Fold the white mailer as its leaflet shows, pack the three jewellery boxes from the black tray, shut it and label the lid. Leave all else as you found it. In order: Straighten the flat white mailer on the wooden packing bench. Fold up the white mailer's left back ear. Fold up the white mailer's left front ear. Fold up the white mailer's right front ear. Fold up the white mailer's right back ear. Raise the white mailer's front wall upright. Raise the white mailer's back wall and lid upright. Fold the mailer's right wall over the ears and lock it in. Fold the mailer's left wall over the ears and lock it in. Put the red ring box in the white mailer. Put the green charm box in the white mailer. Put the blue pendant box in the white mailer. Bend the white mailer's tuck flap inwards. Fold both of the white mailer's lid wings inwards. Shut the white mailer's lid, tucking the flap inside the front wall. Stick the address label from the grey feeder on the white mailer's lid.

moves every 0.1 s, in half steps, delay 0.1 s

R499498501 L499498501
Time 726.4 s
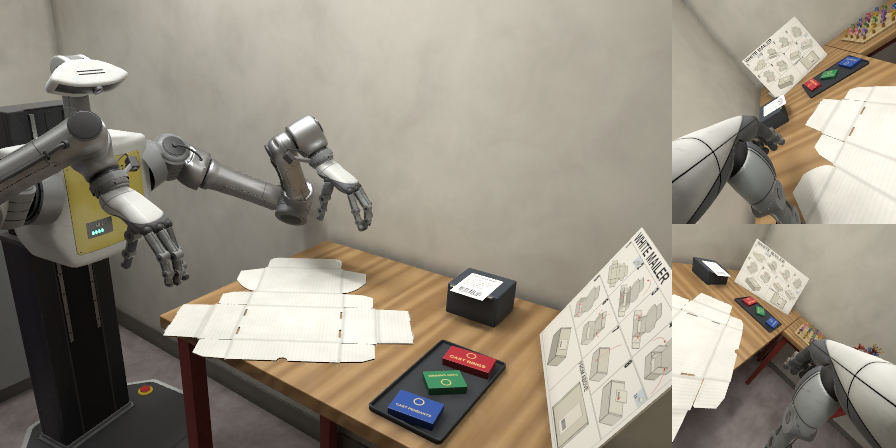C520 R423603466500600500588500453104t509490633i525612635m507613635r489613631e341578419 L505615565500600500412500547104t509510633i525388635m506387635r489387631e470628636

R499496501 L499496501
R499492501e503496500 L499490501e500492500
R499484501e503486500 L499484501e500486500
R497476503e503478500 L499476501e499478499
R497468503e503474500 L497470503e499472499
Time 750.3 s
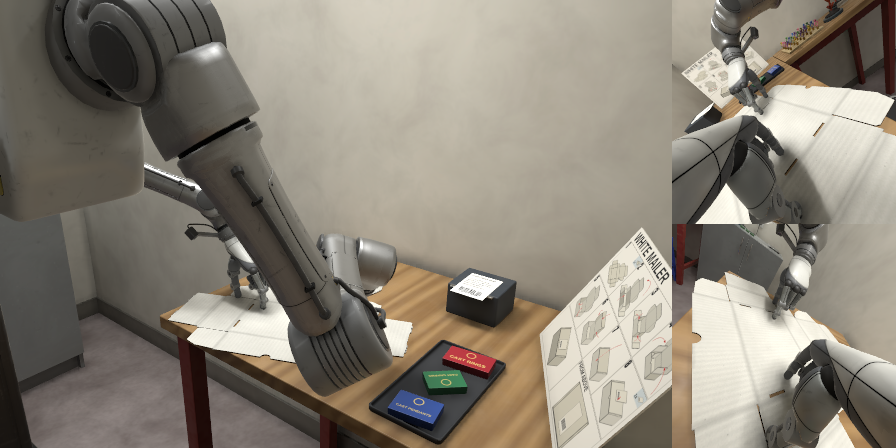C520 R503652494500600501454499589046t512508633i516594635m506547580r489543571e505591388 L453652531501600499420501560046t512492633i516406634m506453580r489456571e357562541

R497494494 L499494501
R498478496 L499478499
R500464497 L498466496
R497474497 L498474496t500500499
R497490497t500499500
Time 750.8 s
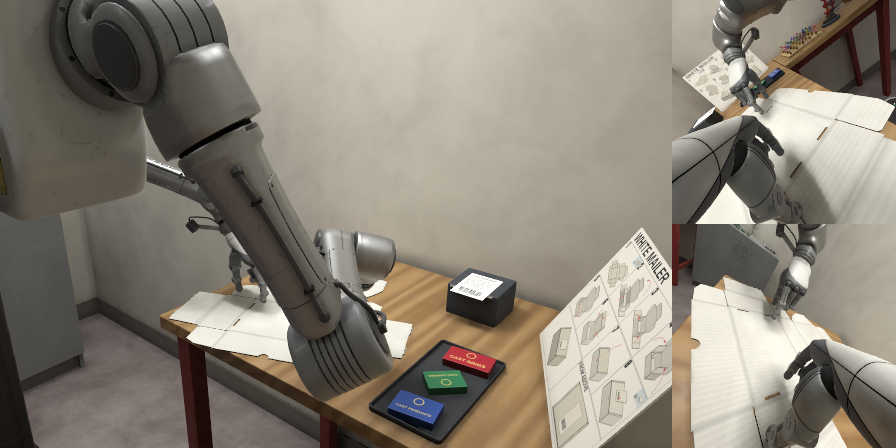C520 R503648494499600502456498590045t512509633i516594635m506547580r489543571e505591385 L453648532501600499421502561046t512492634i516407634m506453580r489456571e356560542

hold
L500498500
hold
hold
R482500513496488496500t501503497i500497497 L492498509496492496500t501497497i500503497
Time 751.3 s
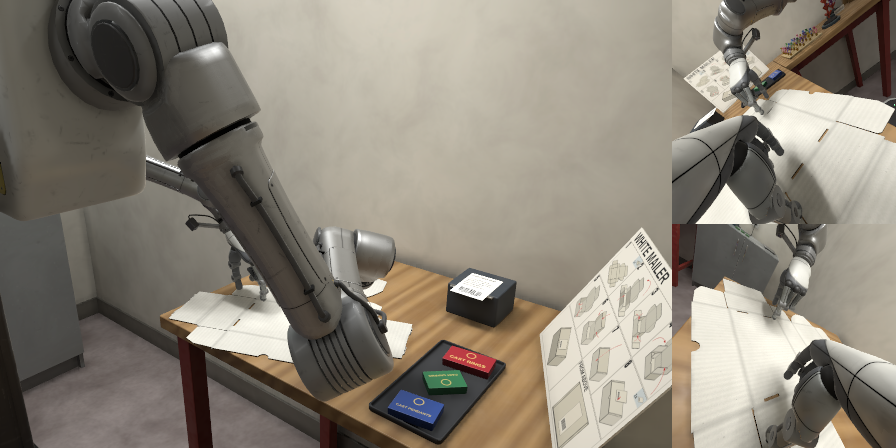C520 R503647494499600502456498590046t512508633i516594635m506547580r489543571e505591385 L453647532501600498421502561046t512492633i516407634m506453580r489456571e356559542

R467504529491476492500t502506493i500493493 L485498519493484493500t502494493i500507493
R461504535487470490500t503509490i500491490 L482500525490482493500t502491490i500509490
R463504534487470490500t502509492i500491492 L482500525488482492500t502490493i500509493
R463504534490472490500t501506498i500498500 L484500523488480492500t500495499i500502500
R463504531490472490500t500511500i501490499m500500498r500500498 L484498523490480493500t500489500i501511499m500500497r500500498
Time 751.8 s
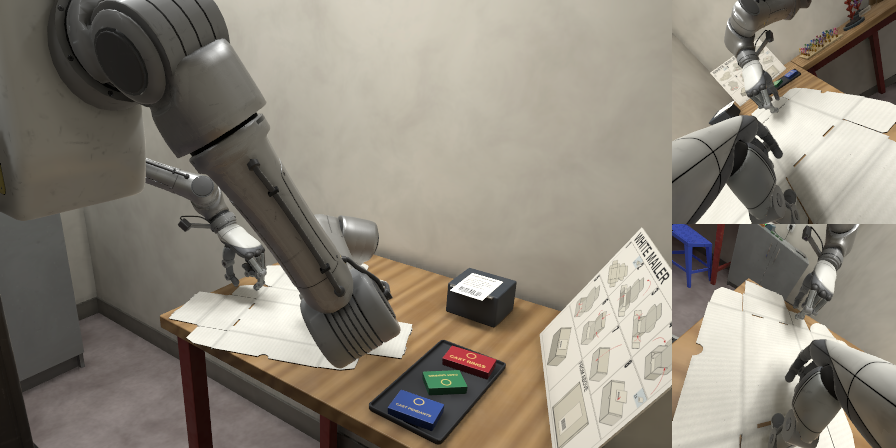C520 R495649502507599493436510577029t514519623i517582624m506547580r489543571e508588399 L449648538508599491413512548029t515480623i516418624m506453580r489456571e350559541

R461502532488470492500t499497501i500498499m500500501r499500500 L484498520490482493500t499503500i500501498m501500500r500500501
R466502531488472492500t500498498r500500501 L484498520490482493500t500502498m500500501r500500501
R478500518494484495500t500497498i500502499r500500501 L484502520491484495500t500503498i500498499
Rt500502499 L486502520494486495500t500498499
R501498496500500500500t500504500i501493498m500500499r500500499 L488504516496490496500t500493499i501509498m500500499r500500499
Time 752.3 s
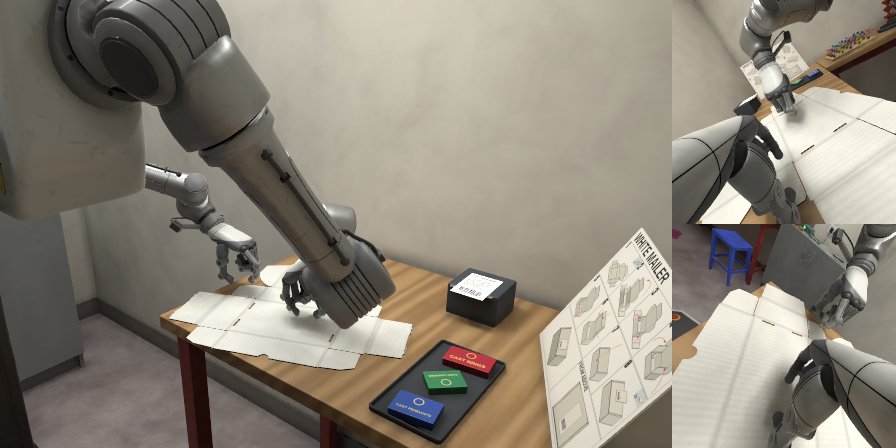C520 R487650509517598487423521560026t515521622i517579624m506547581r489543571e508585416 L445648544517597483407521530026t515479622i517421623m506453581r489456572e342561538

Rt501514497i502485495m500500496r500500497 L490506513497494497500t501483496i503518494m500500496r500500497
R500500497t500502500i500499500m500499500r501500500 L492510512499496499500t500499500i500500501m500501500r500501500
Rt500497500i499507502m500500501r500500501 L492510512499498499500t499505501i498492503m500500501r500500501
L495506506i498489503m500500502e509500503
Le507496504
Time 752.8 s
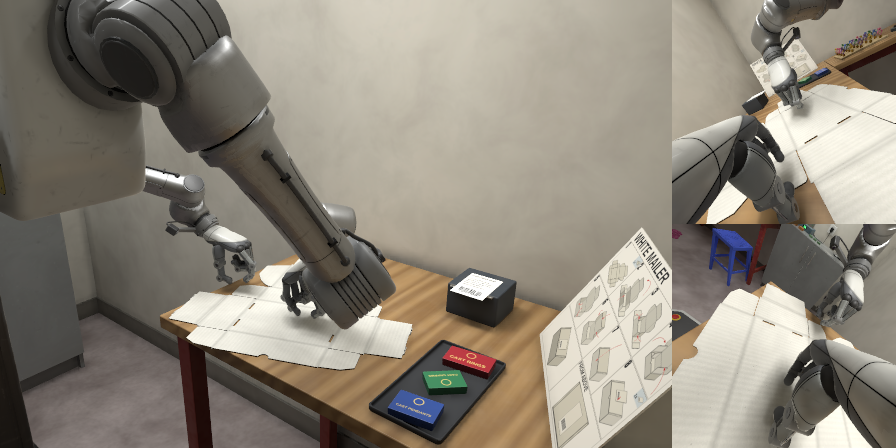C520 R487650508517598487423521560021t515525622i517577623m506547580r490543571e508585416 L443650548519596481407524527020t515475622i517424624m507453580r489457571e342563536

hold
hold
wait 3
L501498496
hold
hold
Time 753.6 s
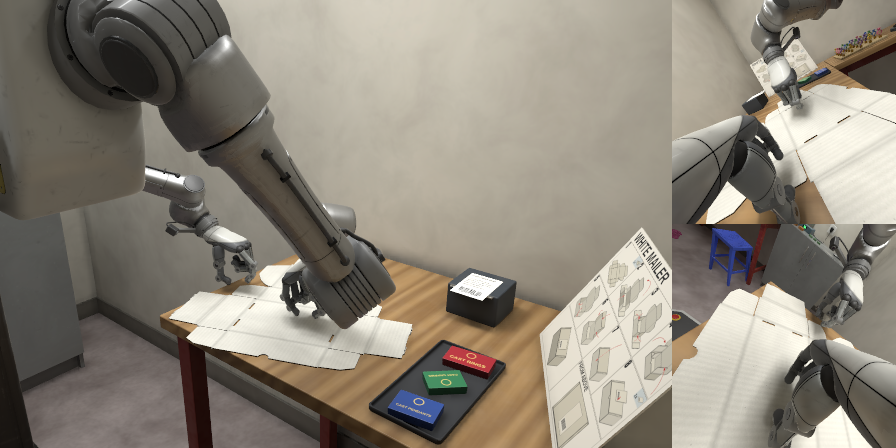C520 R487650508516598487423521560024t515523622i517579623m506547580r489543571e508584416 L443650548519596482407524527024t515477622i517422623m507453580r489456571e342562537

hold
R502512504 L501514496
R502524510 L505528494
R500522506500498500500 L510520493
R500512500 L513504495
L514498497501502501500
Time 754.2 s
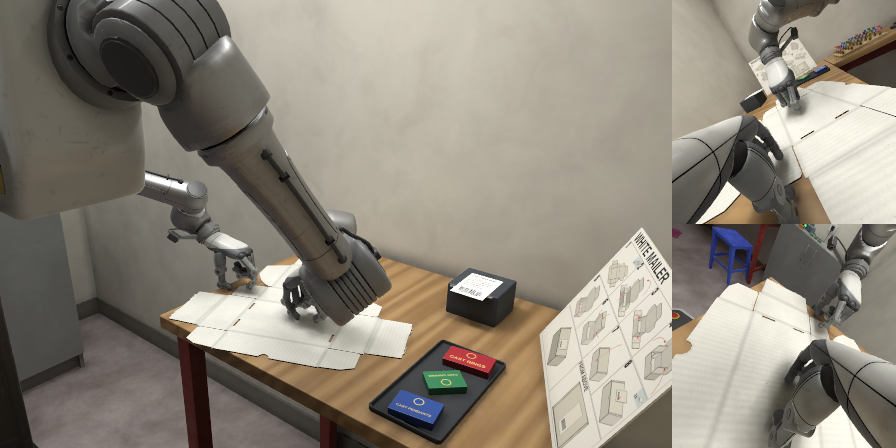C520 R487654510516598487422521560024t515523622i517578623m506547580r489543571e507584418 L444655547519596481407524527024t515477622i517422623m507453580r489456571e345565535

R501504496 L514498502501504501500
L514498508500508500500
Ri499502502 L517498514500512500500
Ri499503502 L523498516500516500500
Ri499504502 L525498518500518500500
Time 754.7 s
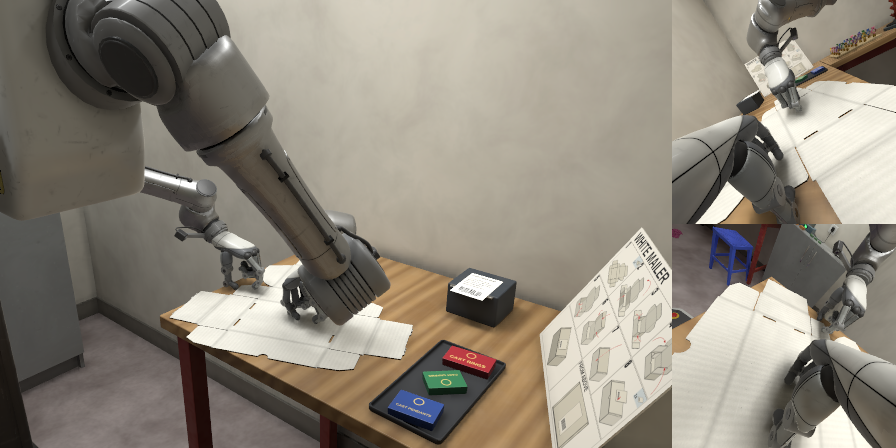C520 R487654510516598487422520560022t515523622i517576622m506547580r489543571e506584419 L448655550517597480409523534025t515478622i517422623m507453580r489456571e354566537

Ri499506502 L527498518501518499500t500498500
R501502496i499506503 L526498516500518500500
Ri499507503 L527498515500518500500
Ri499507503 L529498513500518500500t500497500
Ri499508502 L527498512500518500500
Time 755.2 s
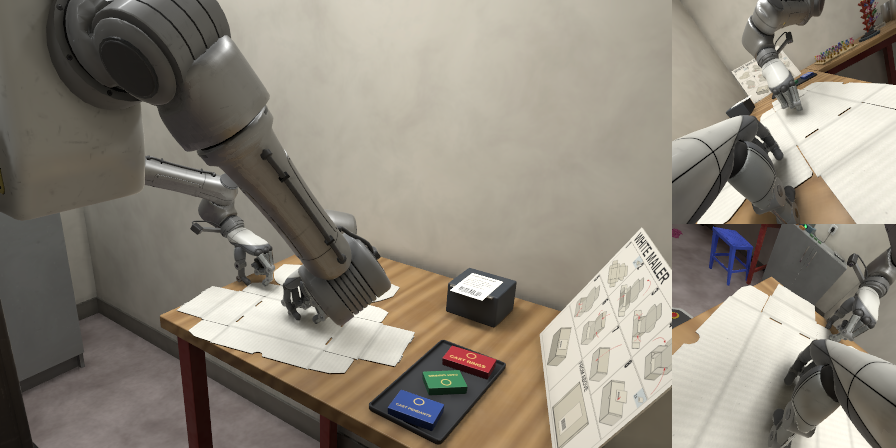C520 R487654510516598487422520560022t515523622i517576623m506547580r489543571e507584419 L455655554514596477416524548025t515479622i517422623m507453580r489456571e370566538

L524498509500516500500
Ri499509503 L521498506501512499500
L517498505501510499500
Ri498509503 L513498501500508500500t501496500
L507498498
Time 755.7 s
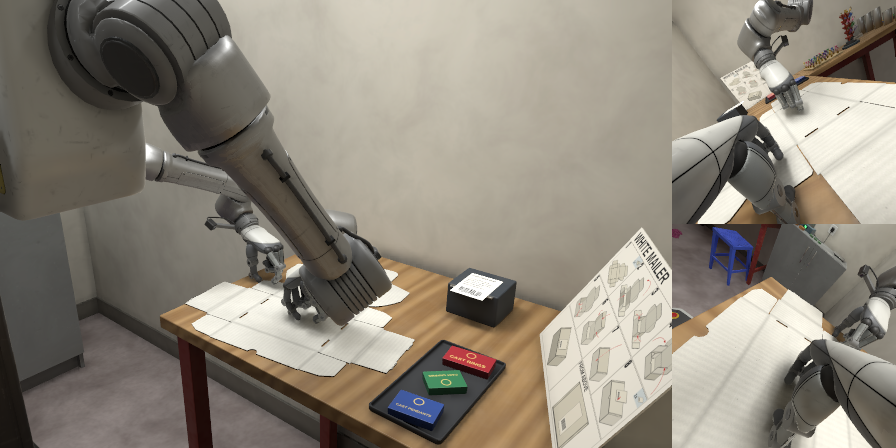C520 R487654510516598488422520560023t515523622i517577623m506547580r489543571e507584418 L459655557512596476422524557024t515478622i517422623m507453580r489456571e382565537

L499496501
R500502497i498509503 L492492506
R500488497 L489480506
R500476497i498509502 L490472502t500501500
R499478499i499504500 L494478500t500502500
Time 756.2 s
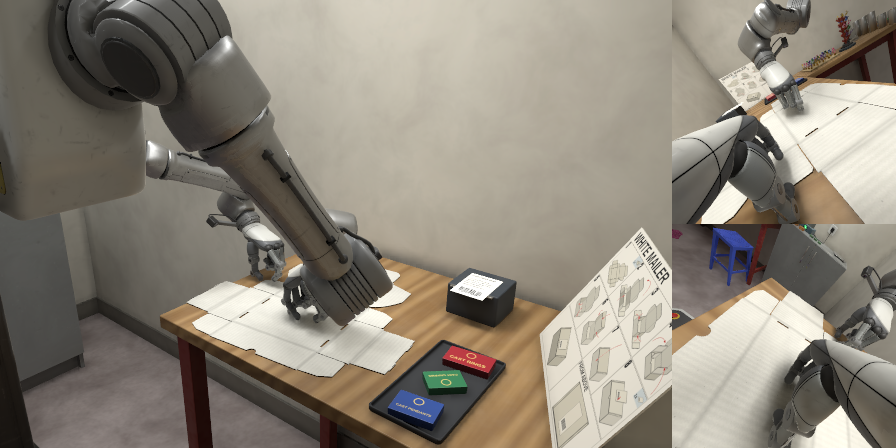C520 R487653510516598487422520559026t515523622i516582625m506547580r489543571e507584418 L459653559511596476423524559021t516475622i517422623m507453580r489456571e383564538

Ri501495498 L497490497t500503500
Ri501493498
hold
hold
Ri500499500 B501496505
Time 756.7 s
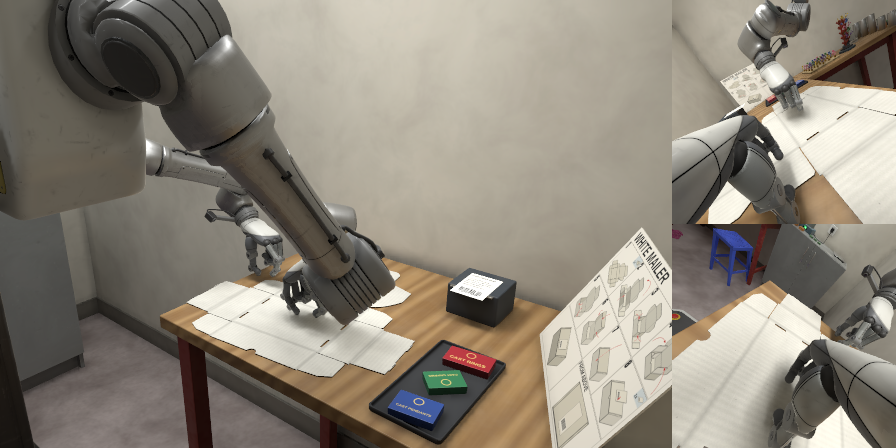C520 R487650510516598487422521559024t515523622i517580624m506547580r489543571e508584418 L458651559511596476423524559024t515477622i517422623m507453580r489456571e380563539

B506485519
B511473535
L504498496501502501500 B513467543
L507498496 B512471537
B507482522
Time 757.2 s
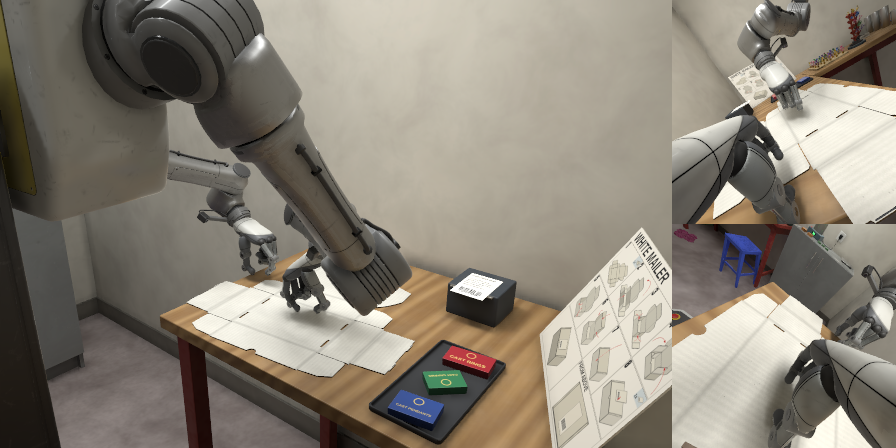C520 R488650515518598489417521552024t515523622i517579624m506547580r489543571e517584425 L454651561513596477418524552024t515477622i517422623m507453580r489456571e379563534

hold
hold
hold
hold
hold
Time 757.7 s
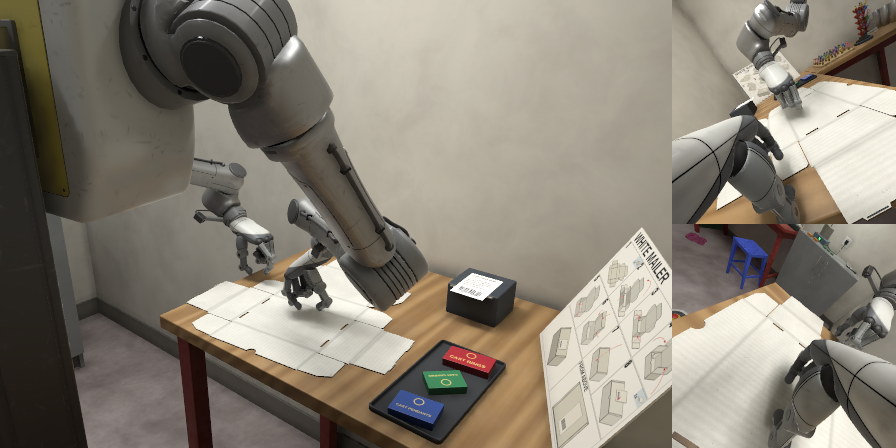C520 R488650517518598489415521549024t515523622i517579624m506547580r489543571e521584428 L452650562514596478416524549024t515477622i517422623m507453580r489456571e378563532

hold
hold
hold
hold
R498498493501500501500 L500496494
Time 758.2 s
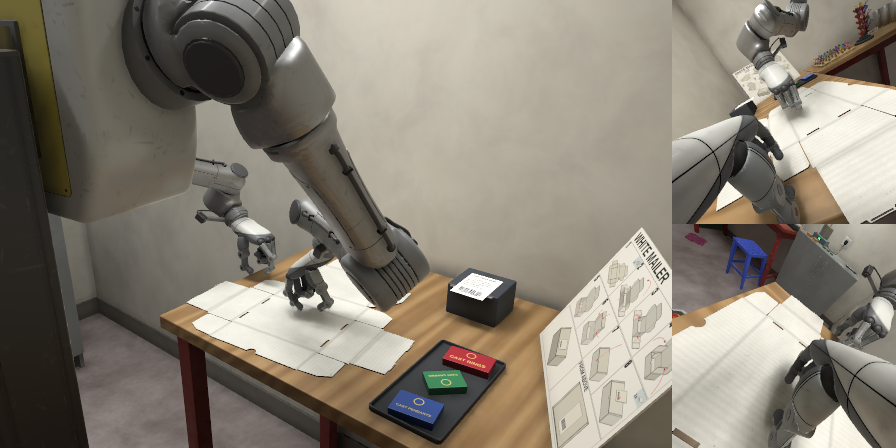C520 R489650516518598489415521549024t515523622i517579624m506547580r489543571e521584428 L453651561514596478416523549024t515477622i517422623m507453580r489456571e379563532

R495502470506502511500 L511496477500502500500
R490508444512502519500 L519498463
R489512430515502522500 L515496470
R488512434513502524500 L505494486501502499500
R490518458508502515500
